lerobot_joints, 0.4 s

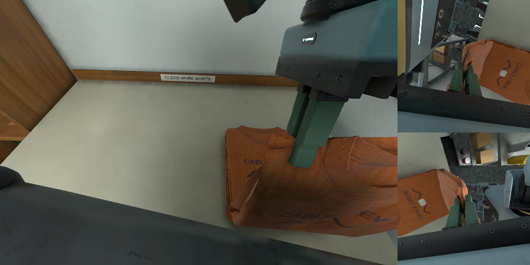R joints 156 55 -105 114 -39 115 -34, 308 -282 1200, -41 -6 -91, -90 -13 41, 7. L joints 159 2 -105 92 162 -82 173, 278 -74 1202, -41 -6 -91, 90 13 -41, 6. Torso joints 445. Base. Head 12 52. Camera 165 15 1352, 61 12 -78, 20 -98 0
{"right_j1.pos": 155.7, "right_j2.pos": 55.3, "right_j3.pos": -105.2, "right_j4.pos": 113.8, "right_j5.pos": -39.0, "right_j6.pos": 114.8, "right_j7.pos": -34.3, "right_grip.pos": 7, "left_j1.pos": 159.3, "left_j2.pos": 2.1, "left_j3.pos": -104.7, "left_j4.pos": 91.6, "left_j5.pos": 162.4, "left_j6.pos": -82.4, "left_j7.pos": 173.0, "left_grip.pos": 6, "t1.pos": 445.1, "forward.pos": 0.0, "left.pos": 0.0, "turn_left.pos": 0.0, "pan.pos": 11.6, "tilt.pos": 51.7}

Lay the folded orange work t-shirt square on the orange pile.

{"right_j1.pos": 153.6, "right_j2.pos": 57.7, "right_j3.pos": -106.1, "right_j4.pos": 117.1, "right_j5.pos": -42.0, "right_j6.pos": 112.8, "right_j7.pos": -35.1, "right_grip.pos": 5, "left_j1.pos": 158.8, "left_j2.pos": 0.6, "left_j3.pos": -107.0, "left_j4.pos": 93.7, "left_j5.pos": 162.4, "left_j6.pos": -78.0, "left_j7.pos": 172.3, "left_grip.pos": 5, "t1.pos": 444.9, "forward.pos": 0.2, "left.pos": -0.1, "turn_left.pos": 0.0, "pan.pos": 11.7, "tilt.pos": 51.7}
